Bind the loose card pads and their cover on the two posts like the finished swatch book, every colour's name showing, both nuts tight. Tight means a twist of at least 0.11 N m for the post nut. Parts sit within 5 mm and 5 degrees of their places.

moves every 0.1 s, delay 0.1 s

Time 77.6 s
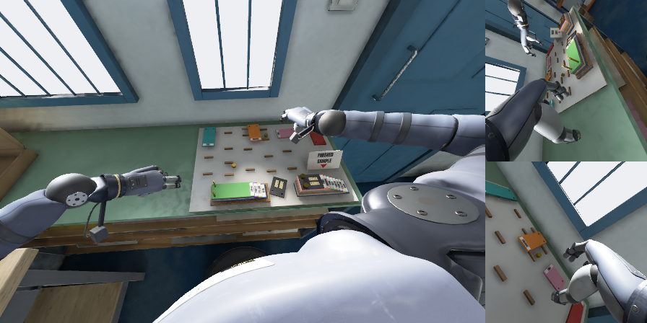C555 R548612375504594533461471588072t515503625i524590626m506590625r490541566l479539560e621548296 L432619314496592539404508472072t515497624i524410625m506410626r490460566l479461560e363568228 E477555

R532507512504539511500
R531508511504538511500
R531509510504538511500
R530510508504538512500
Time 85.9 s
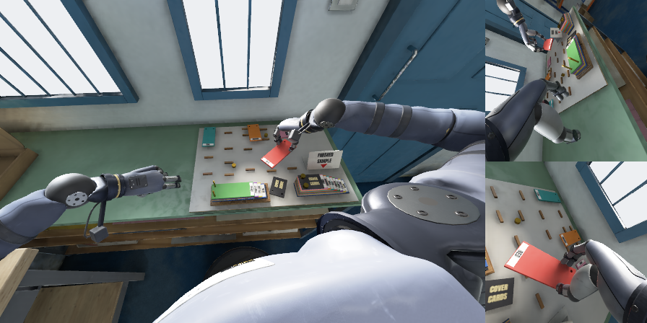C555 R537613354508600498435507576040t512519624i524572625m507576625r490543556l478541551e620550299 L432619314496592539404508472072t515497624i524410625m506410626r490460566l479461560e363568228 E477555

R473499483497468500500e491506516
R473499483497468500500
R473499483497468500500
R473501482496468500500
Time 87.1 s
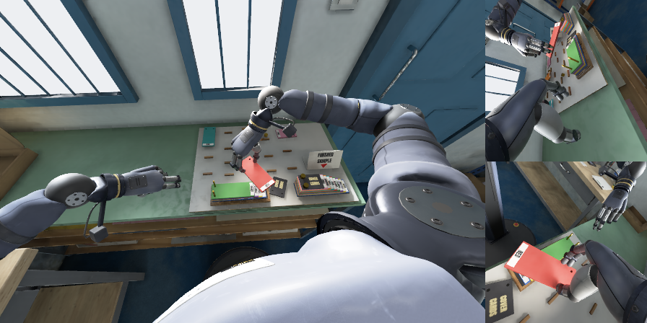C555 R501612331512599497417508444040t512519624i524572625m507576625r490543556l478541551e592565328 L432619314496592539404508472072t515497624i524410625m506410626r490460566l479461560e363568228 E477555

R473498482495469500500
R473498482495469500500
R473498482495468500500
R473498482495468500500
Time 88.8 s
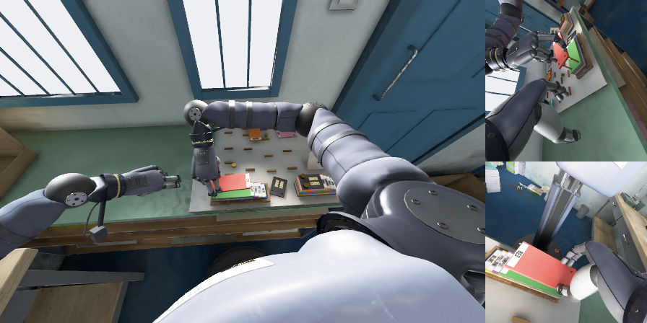C555 R477615316513599499499499400040t512519624i524572625m507576625r490543556l478541551e545571340 L432618314496592539404508472072t515497624i524410625m506410626r490460566l479461560e363568228 E477555

R500504500
R500505500
R500504500
R500502500
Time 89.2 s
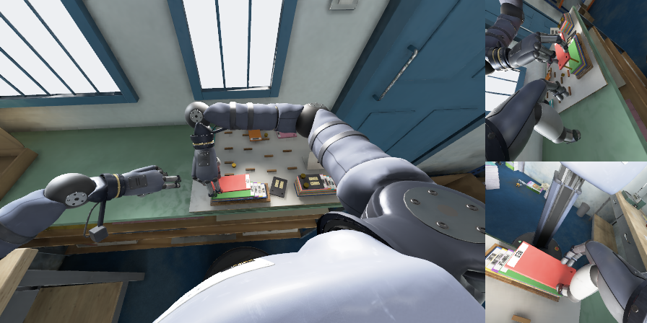C555 R477616316513599500498500400040t512519624i524572625m507576625r490543556l478541551e546572340 L432618314496592539404508472072t515497624i524410625m506410626r490460566l479461560e363568228 E477555

hold
hold
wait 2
R499501500
R499502500500499499500
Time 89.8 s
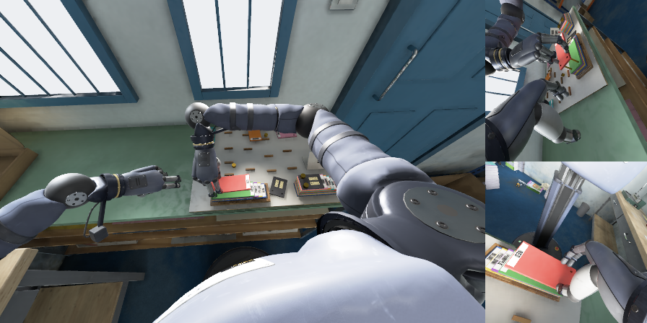C555 R477617316513599499498500400040t512519624i524572625m507576625r490543556l478541551e545572340 L432618314496592539404508472072t515497624i524410625m506410626r490460566l479461560e363568228 E477555

R499503500
R499503500
R499503500
R499502500499500501500
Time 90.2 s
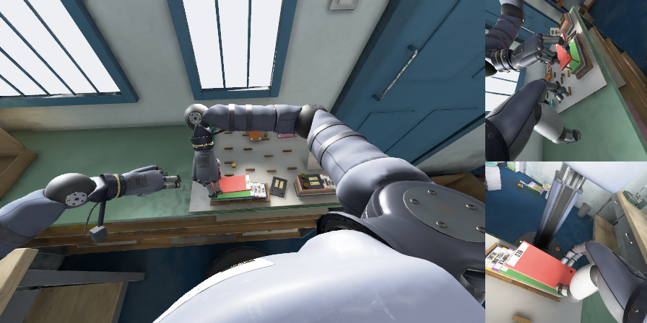C555 R477618316514599500499500400040t513519624i524573625m507576625r490543556l478541551e545572340 L432618314496592539404508472072t515497624i524410625m506410626r490460566l479461560e363568228 E477555

R500503499499500502500
R500503499500500502500
R500502500500500502500
R500501501500500502500
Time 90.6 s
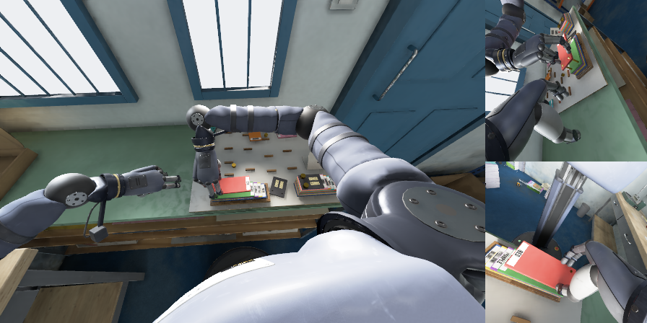C555 R477619316511599499499499400040t513519624i524573625m507576625r490543556l478541551e546573339 L432618314496592539404508472072t515497624i524410625m506410626r490460566l479461560e363568228 E477555

hold
hold
R500506500500500501500
R500512500501499502500
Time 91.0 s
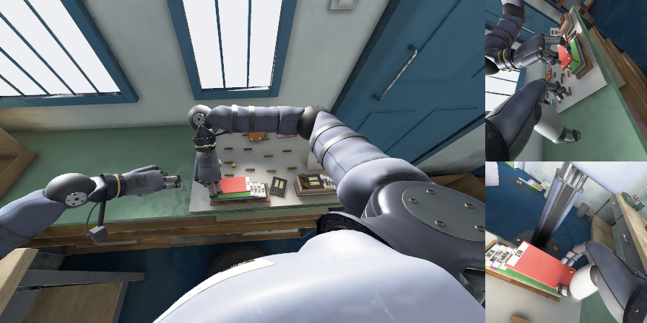C555 R477619316510600499499499400040t513519624i524573625m507576625r490543556l478541551e547573339 L432618314496592539404508472072t515497624i524410625m506410626r490460566l479461560e363568228 E477555

R500515500501499502500
R500513500500500502500
R500512500500500502500
R501510500500500502500
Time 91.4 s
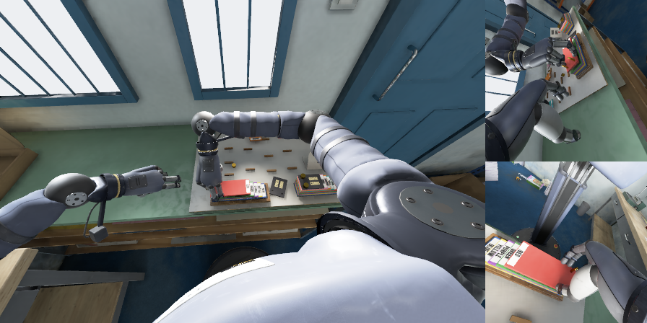C555 R477625316507600500499500400040t513519624i524573625m507576625r490543556l478541551e548576338 L432618314496592539404508472072t515497624i524410625m506410626r490460566l479461560e363568228 E477555

hold
R500501500
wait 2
Rt505533490i498486497m499483495r500500501l500500501
Rt503515497i499498499m499495498r500500503l500500503
Rt502493500i499512500m499509500r500498508l501498507
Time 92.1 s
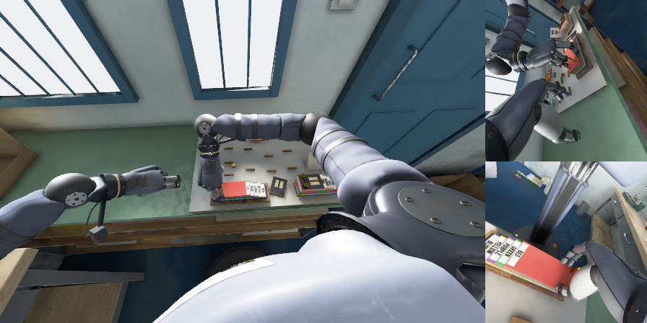C555 R478627316505600500499500400040t513519624i524573625m507576625r490543556l478541551e549577338 L432618314496592539404508472072t515497624i524410625m506410626r490460566l479461560e363568228 E477555

Rt502484500i500517500m500514500r500499506l500498504
Rt501481500i500517500m500515500r500499503l500499502
Rt501485500i500508500m500507500r500500502l500500502
Rt500496500i500502500
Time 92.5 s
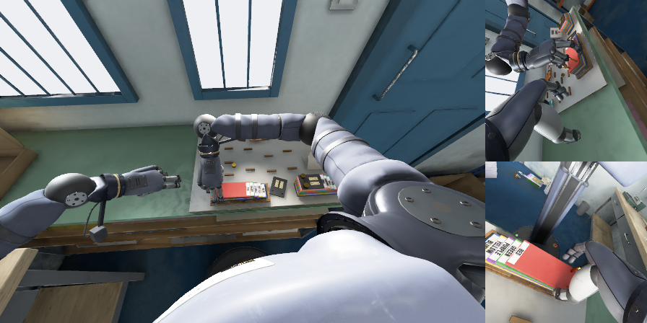C555 R478627316505600500500500400067t515506624i524589625m506589625r490541563l478539556e549577338 L432618314496592539404508472072t515497624i524410625m506410626r490460566l479461560e363568228 E477555

Rt500501500i500499500r500500502
Rr500500502l501500501
hold
Rr500499501l500500501
hold
R500494500
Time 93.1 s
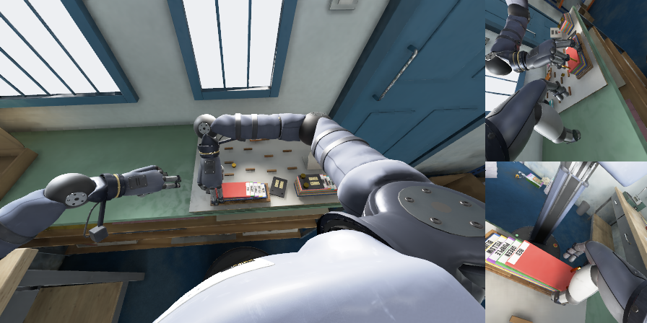C555 R478627316505600500500500400072t515503624i524590625m506591625r490540566l479539559e549577338 L432618314496592539404508472072t515497624i524410625m506410626r490460566l479461560e363568228 E477555

R500482500
R500473504501502502500e504485505
R498469510503506504500
R496470521506512507500
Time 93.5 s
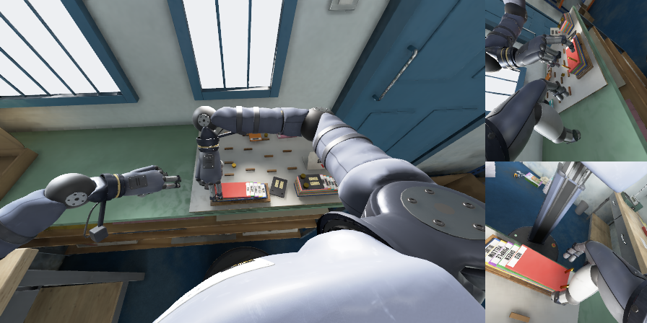C555 R477619318503600501497501400072t515503624i524590625m506591625r490540566l478539559e550574339 L432619314496592539404508472072t515497624i524410625m506410626r490460566l479461560e363568228 E477555

R493473534508519510500
R491477544509524513500
R490481548508526514500
R490485550507527514500e523494498
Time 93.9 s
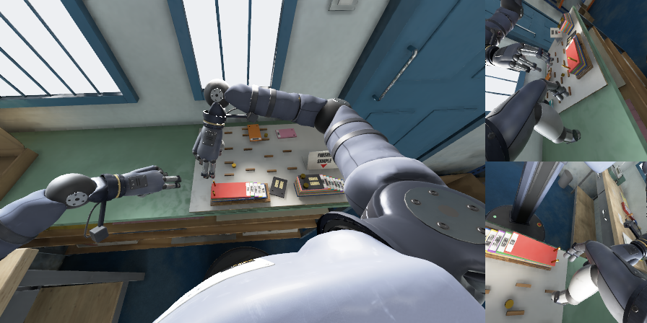C555 R474608334490598514467510406072t515503624i524590625m506591625r490540566l478539559e558569340 L432619314496592539404508472072t515497624i524410625m506410626r490460566l479461560e363568228 E477555

R489489551505528513500e519497497
R488494552502528512500e512501497
R487501553500528511500e506506497
R487509552499527510500e501510497
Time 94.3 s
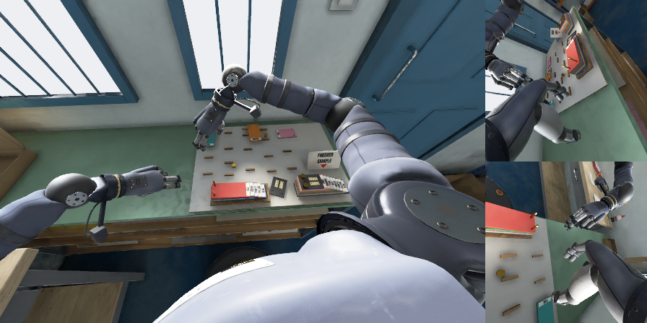C555 R469604356481595526431505428072t515503624i524590625m506591625r490540566l478539559e565567339 L432619314496592539404508472072t515497624i524410625m506410626r490460566l479461560e363568228 E477555

R487516550499526510500e498512497
R488522548499525510500e495514497
R489528546499525510500e492517496
R489531544499523510500e489519495
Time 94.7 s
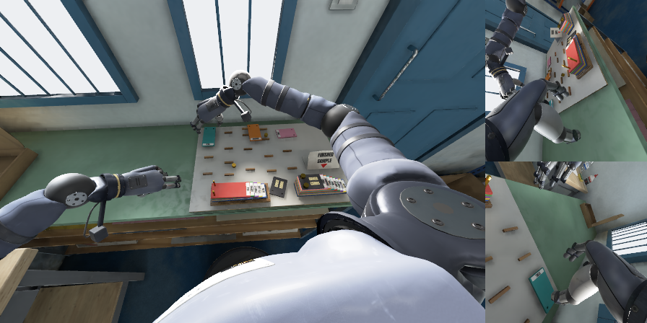C555 R464610378478592532409492460072t515503624i524590625m506591625r490540566l478539559e564571338 L432618314496592539404508472072t515497624i524410625m506410626r490460566l479461560e363568228 E477555

R489533541499521510500e485520495
R491530535499518508500
R493524524499513506500
R496515514500508504500
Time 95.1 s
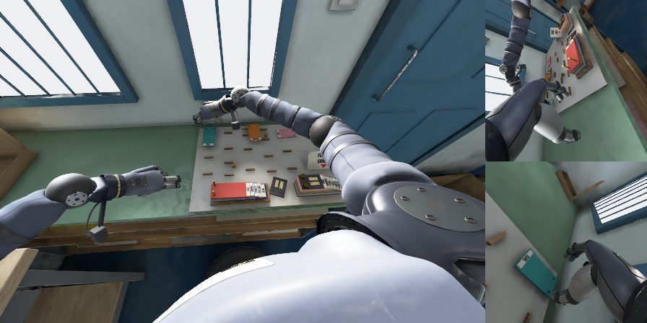C555 R460623395476590536403479488072t515503624i524590625m506591625r490540566l478539559e558579336 L432619314496592539404508472072t515497624i524410625m506410626r490460566l479461560e363568228 E477555

R498507505
hold
R500501499
hold
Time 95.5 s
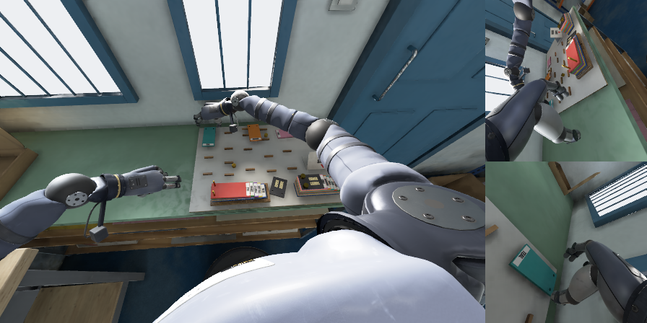C555 R459625398476590537403477493072t515503624i524590625m506591625r490540566l478539559e556582335 L432619314496592539404508472072t515497624i524410625m506410626r490460566l479461560e363568228 E477555

hold
R498505503495500495500t500499500i500501500m500501500
R496511506491501490500
R493515508488501487500
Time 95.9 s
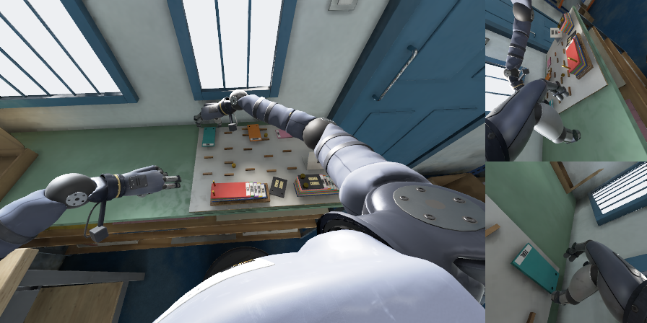C555 R459627398478591535402479493073t515503624i524590625m506591625r490540566l478539559e554581336 L432619314496592539404508472072t515497624i524410625m506410626r490460566l479461560e362568228 E477555

R493519509486501486500
R494517507488501488500
R497514504493501492500
R500513502497501496500
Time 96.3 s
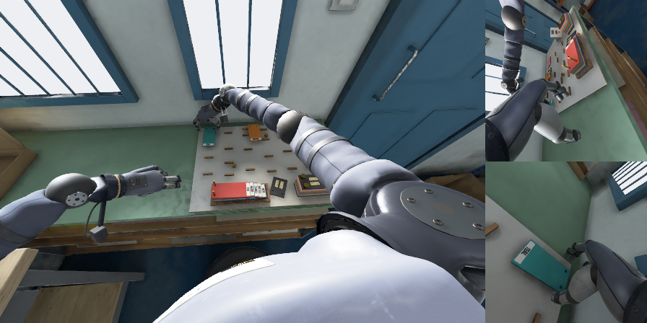C555 R457635401498599515400498497074t515502624i524591625m506591625r490540566l478539559e534576337 L432619314496592539404508472072t515497624i524410625m506410626r490460566l479461560e363568228 E477555

R501512501499500498500
R501508500
R500503500
hold
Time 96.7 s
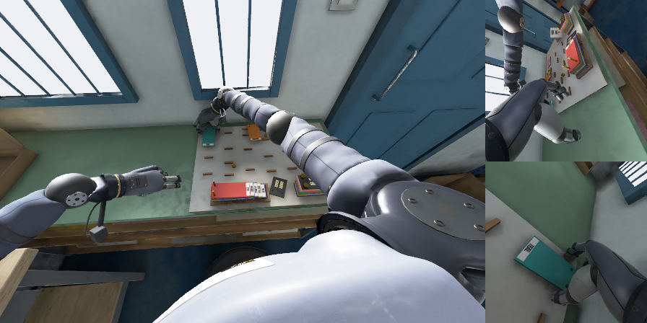C555 R457639401500599513400500497074t515502624i524591625m506591625r490540566l478539559e526575336 L432619314496592539404508472072t515497624i524410625m506410626r490460566l479461560e363568228 E477555

hold
Rt500505500i500495500m500496500
Ri500494500m500495500
Rt500505500i500494500m500495500
Rt500505500i500494500m500495500
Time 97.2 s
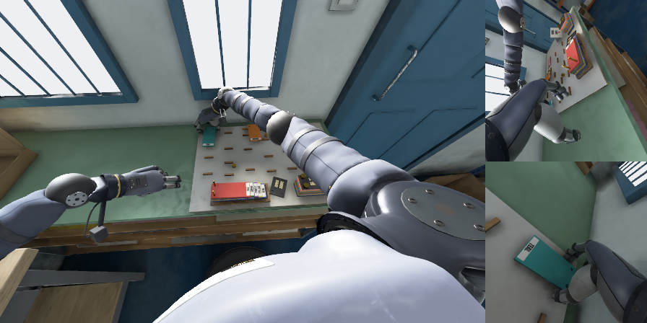C555 R457639401500599514400501497065t515506624i524586625m506587625r490540566l478539559e526575336 L432619314496592539404508472072t515497624i524410625m506410626r490460566l479461560e363568228 E477555

Rt500505500i500495500m500495500
Rt500505500i500495500m500495500
Rt500504500i500495500m500495500
Rt500499500i501500500m500495500
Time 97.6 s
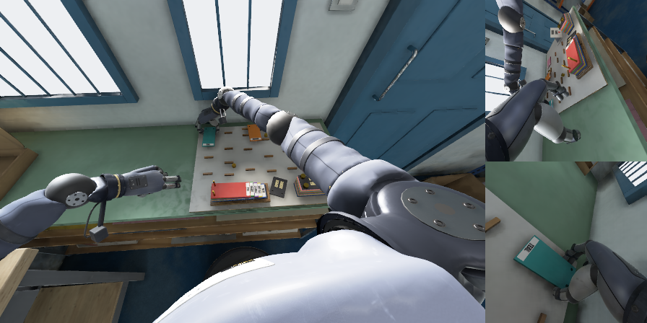C555 R457639401500599514400501497056t515510624i524581625m506582625r490540566l478539559e526575336 L432619314496592539404508472072t515497624i524410625m506410626r490460566l479461560e363568228 E477555

Rt500506500i500498500m500498500
Rt501521497i499491499m500493498r500501498l501500498
Rt502534493i498484498m500487496r500500497
Rt503537491i498482497m500483495r500500497l501500497
Rt503537491i498479496m499481495r500500497
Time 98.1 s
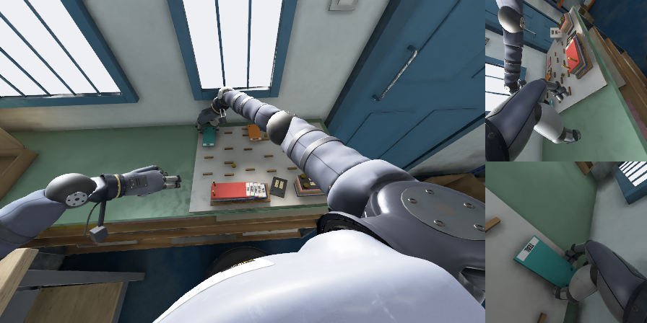C555 R457639401500599514400501497053t515513624i524580625m506580625r490540564l479539558e526575336 L432619314496592539404508472072t515497624i524410625m506410626r490460566l479461560e363568228 E477555

R500498499r500500497l500500498
R500488497500499500500r500500497l500500498
R502476493500496500500r500500497l500500498
R505468481499489499500
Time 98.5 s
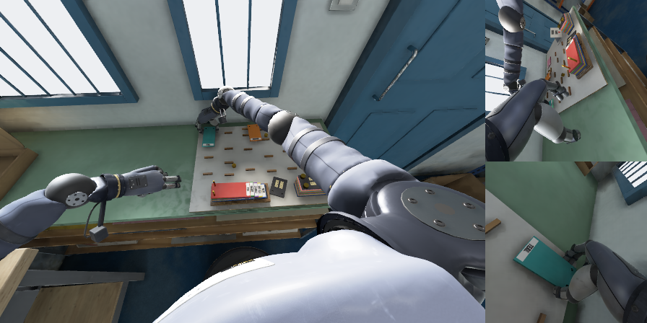C555 R457637401500599514400501497052t515512624i523579625m506579625r490540561l479540555e528575337 L432619314496592539404508472072t515497624i524410625m506410626r490460566l479461560e363568228 E477555

R508466468498482497500t503538490i499481496r500501497l500501498e530489508
R510467458497477497500
R511469452496474497500
R512474448496472496500r499501499l500501498
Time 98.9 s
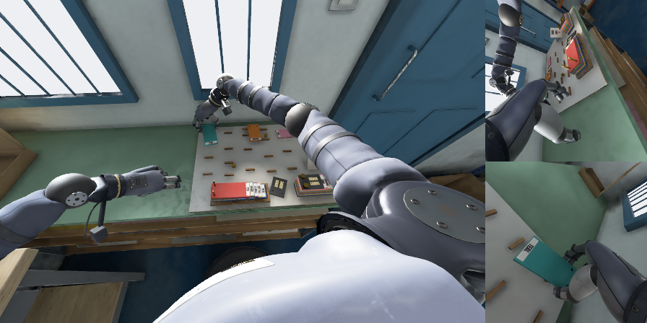C555 R460623388500599512404503473052t515512624i523579625m506579625r491541558l479540553e541571340 L432619314496592539404508472072t515497624i524410625m506410626r490460566l479461560e363568228 E477555

R513478447496470496500
R513485445496469497500e511497501
R513491443495468497500r500501499e508499500
R513496442495468497500e504503499
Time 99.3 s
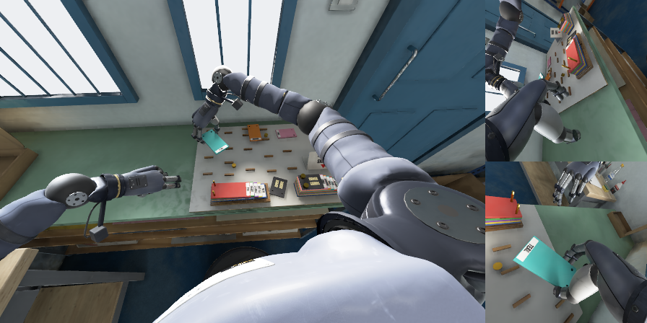C555 R465614365501600508424506435052t515512624i524579625m506579625r490542557l478541551e548570340 L432619314496592539404508472072t515497624i524410625m506410626r490460566l479461560e363568228 E477555

R513499442495468498500e501506498
R514500442495467498500e499506498
R513501443495468498500
R512501446495470499500
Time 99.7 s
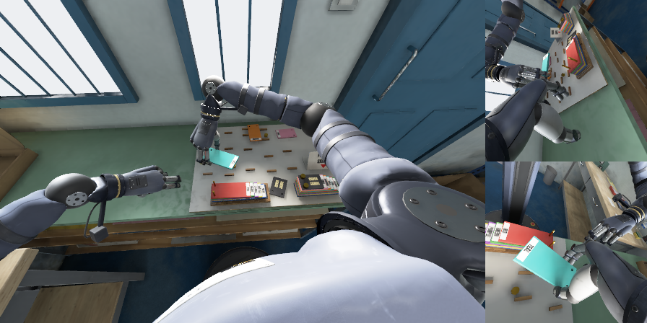C555 R471613340501600503463504407052t515512624i524579625m506579625r490542556l478541551e550572340 L432619314496592539404508472072t515497624i524410625m506410626r490460566l479461560e363568228 E477555

R511500451495473499500
R508502464496480499500
R505504477497487500500
R502508487498493500500
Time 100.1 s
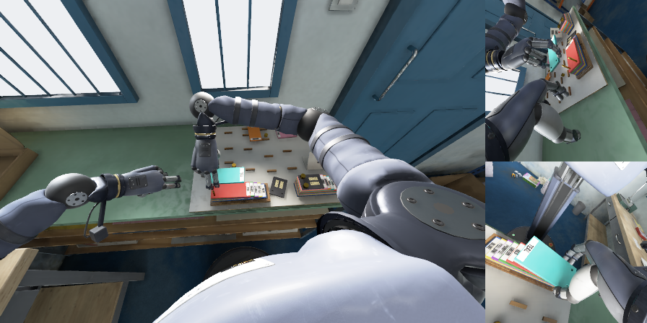C555 R475614320502600499500499400052t515512624i524579625m506579625r490542556l478541551e547575339 L432619314496592539404508472072t515497624i524410625m506410626r490460566l479461560e363568228 E477555

R501511494499497500500
R500508498
hold
hold
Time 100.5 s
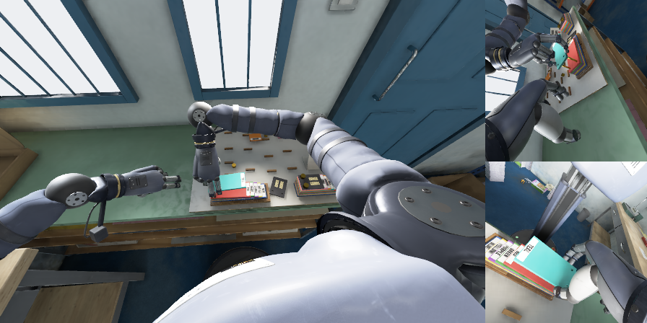C555 R476617317502600497507497400052t515512624i524579625m506579625r490542556l478541551e546577338 L432619314496592539404508472072t515497624i524410625m506410626r490460566l479461560e363568228 E477555

hold
R501500499501500500500
R501501498503500501500
R502502498503500502500
R501503499
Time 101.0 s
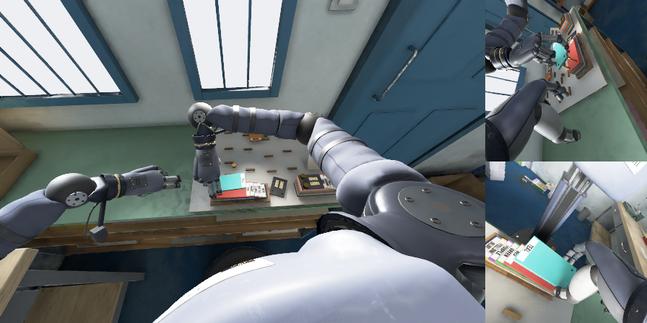C555 R476618316502600499507499400052t515512624i524579625m506579625r490542556l478541551e547577338 L432619314496592539404508472072t515497624i524410625m506410626r490460566l479461560e363568228 E477555

R501504500e502498501
R500505500t502537490i499481497r500501500
R500504500
hold
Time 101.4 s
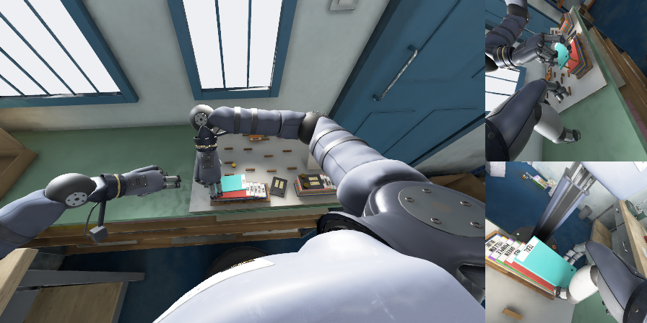C555 R476619316500600500507500400052t515512624i524579625m506579625r490542556l478541551e548577338 L432619314496592539404508472072t515497624i524410625m506410626r490460566l479461560e363568228 E477555

hold
R500500500
hold
R499500500500501499500
R499501500
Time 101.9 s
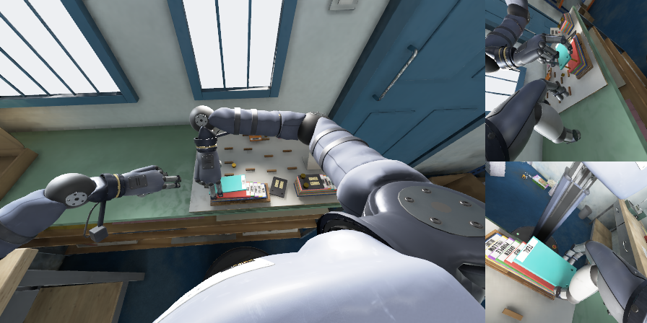C555 R476620316501600500507500400052t515513624i524579625m506579625r490543556l478541551e548577338 L432618314496592539404508472072t515497624i524410625m506410626r490460566l479461560e363568228 E477555

R499502500500501499500
R499503500500501499500
R499503500
hold
